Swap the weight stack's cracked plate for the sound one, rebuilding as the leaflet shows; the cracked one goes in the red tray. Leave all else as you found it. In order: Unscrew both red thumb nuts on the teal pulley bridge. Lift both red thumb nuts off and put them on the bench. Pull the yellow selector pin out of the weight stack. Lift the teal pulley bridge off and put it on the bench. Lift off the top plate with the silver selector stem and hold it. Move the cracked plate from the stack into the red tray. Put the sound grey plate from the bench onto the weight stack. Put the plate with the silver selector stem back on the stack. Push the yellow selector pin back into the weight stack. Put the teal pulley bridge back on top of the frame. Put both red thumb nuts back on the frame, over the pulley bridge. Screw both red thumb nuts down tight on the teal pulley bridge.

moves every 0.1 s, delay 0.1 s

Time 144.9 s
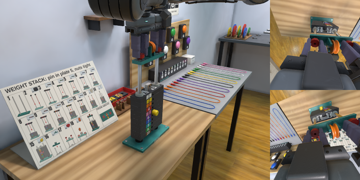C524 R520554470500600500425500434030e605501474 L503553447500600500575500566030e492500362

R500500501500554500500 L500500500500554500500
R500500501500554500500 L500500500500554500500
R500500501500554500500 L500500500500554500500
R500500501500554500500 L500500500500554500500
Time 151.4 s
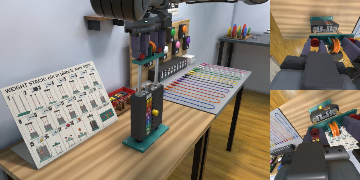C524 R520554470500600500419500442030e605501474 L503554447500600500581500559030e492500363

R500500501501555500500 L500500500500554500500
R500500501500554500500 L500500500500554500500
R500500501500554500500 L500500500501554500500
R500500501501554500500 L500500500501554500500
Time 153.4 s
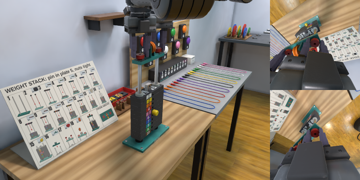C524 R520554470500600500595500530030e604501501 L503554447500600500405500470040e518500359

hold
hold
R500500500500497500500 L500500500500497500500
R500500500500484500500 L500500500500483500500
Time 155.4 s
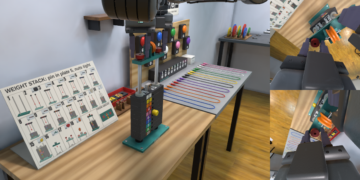C524 R520554470500600500402500483039e607501480 L502554447500600500598500518039e497500360

R499500499500447500500 L500500499499447500500
R500500500500446500500 L499500501500446500500e485500511
R501500500500448500500 L500500500500447500500
R500500500500454500500 L500500500500453500500
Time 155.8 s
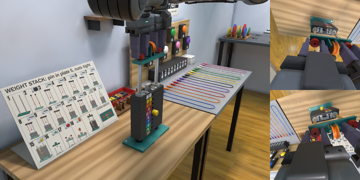C524 R520554470500600500445500416039e604501473 L502554447500600500554500584039e491500363

R500500500500461500500 L500500500500462500500
R500500500500472500500 L500500500500472500500
R500500500500482500500 L500500500500482500500
R500500500501491500500 L501500500500491499500
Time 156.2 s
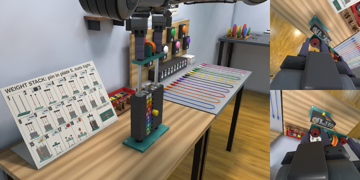C524 R520554470499600500494500400039e602500468 L502554447500600500505500600039e486500366

hold
R500500501500500499500
R500500500500500499461 L500500500500500500461
R500500499500500500500
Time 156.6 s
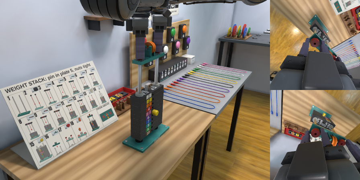C524 R520554470500600500499500400039e601500467 L503554447500600500500500600039e487500366

hold
hold
hold
hold
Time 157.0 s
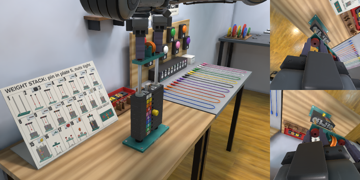C524 R520554470500600500499500400030e602500467 L503554447500600500500500600030e487500366

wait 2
R500500501500516500500 L500500500500516500500
R500500501500532500500 L500500500500532501500
R500500501500542500500 L500500500500542501500e506500494
R500500501500547500500 L500500500500547500500
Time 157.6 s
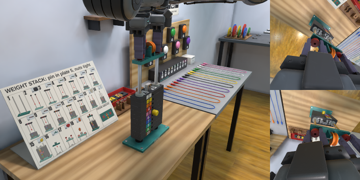C524 R520554470500600500469500405030e603501469 L503554447500600500531500595030e488500365

R500500501500550500500 L500500500500550500500
R500500501500551500500 L500500500500550500500
R500500501500551501500 L500500500500550500500e509500494
R500500501500551501500 L500500500500550500500
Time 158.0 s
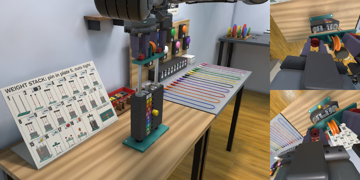C524 R520554470500600500412500452030e605501475 L503554447500600500588500548030e494500361

R500500501500551501500 L500500500500550500500
R500500501500550501500 L500500500500550500500
R500500501500550500500 L500500500500550500500
R500500501500551501500 L500500500500550500500
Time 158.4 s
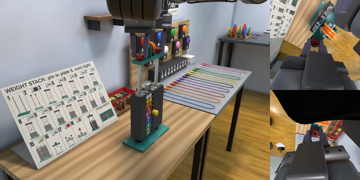C524 R520554470500600500404500526030e607501481 L503554447500600500597500474030e498500359

R500500501500551501500 L500500500500551500500
R500500501500550500500 L500500500501550500500
R500500501501550500500 L500500500501550500500
R501500501501550500500 L500500500500550500500e509500498
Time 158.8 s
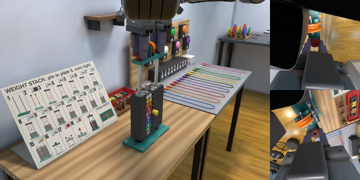C524 R520554470500600500449500586030e608501487 L502554447500600500551500414030e504500357

R501500501501550500500 L500500500500550500500
R501500501500550500500 L500500500500550500500
R501500501501551500500 L500500500501550500500
R501500500501550500500 L500500500500549500500
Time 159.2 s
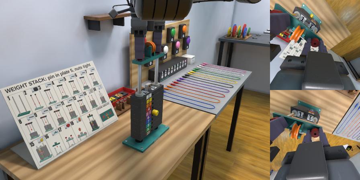C524 R520554470500600500522500598030e608501492 L502554447500600500478500402030e509500357

R501500500500544500500 L500500500500544500500
R500500500500537500500 L500500500500538500500
R500500500500529500500 L500500500500529500500
R500500501500520500500 L501500499500519500500
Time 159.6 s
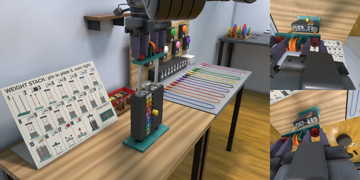C524 R520554470500600500573500568031e606501498 L502554447500600500427500431031e514500357

R500500500500511500500 L500500499500510500500
hold
L500500500500502500500
hold
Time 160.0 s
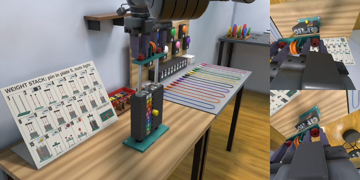C524 R520554470500600500581500559031e605501499 L503554447500600500419500441031e516500357

R500500500500501500513 L500500500500501500513
hold
hold
hold
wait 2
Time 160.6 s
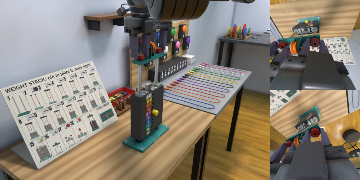C524 R520554470500600500581500558044e605501499 L503554447500600500419500441043e515500357

R500498501 L500499500
R501491502 L499491499e501499499
R505485503500499500513 L498484494500498500514e504498495
R518485510500498500500 L495485479500493500500e507492481
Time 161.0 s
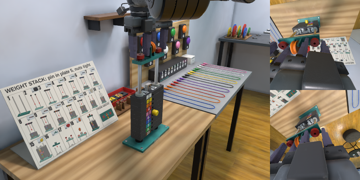C524 R520552471500600500582500558044e605500499 L502552447500600500419500441044e516500357

R532489518500496500516 L492489464500488500515e511484467
R542492522500495499500 L491493455500484500500e514477460
R545494524500495499517 L490495451500482500516e518472459
R545495525500495500500 L489495450499482500500e524469462
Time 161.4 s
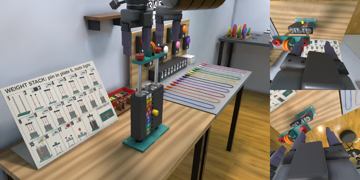C524 R532547478500600500578500562073e618494503 L499547433500600501430500429072e521493345

R542496524501495500507 L490495453499483500507e531469471
R533497519501495500500e535475486 L492497464500487500500e530474481
R521498513e523483484 L494498476500491501500e524482491
R510499506 L496499487500495501500e511490496
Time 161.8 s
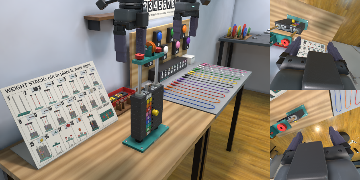C524 R550545487500600500573500568094e638482498 L495545414501600501449501414094e535480333

hold
hold
L499500500
hold
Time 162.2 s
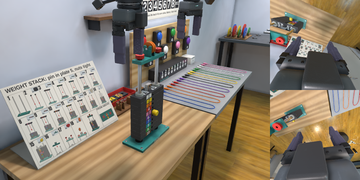C524 R552545489500600500573500568094e641480495 L494545410500600501453501412094e538478332

hold
R500500500500499500500
hold
hold
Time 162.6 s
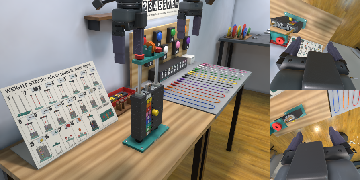C524 R552545489500600500572500569094e641480496 L494545410500600501453500412094e538478332

hold
hold
hold
hold
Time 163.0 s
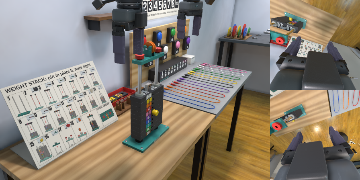C524 R552545489500600500572500569094e641480496 L494545410500600501453500412094e538478332

hold
hold
hold
hold
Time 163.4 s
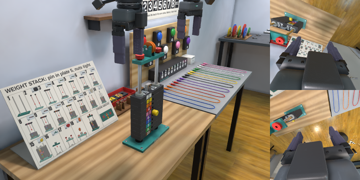C524 R552545489500600500572500569094e641480496 L494545410500600501453500412094e538478332

done
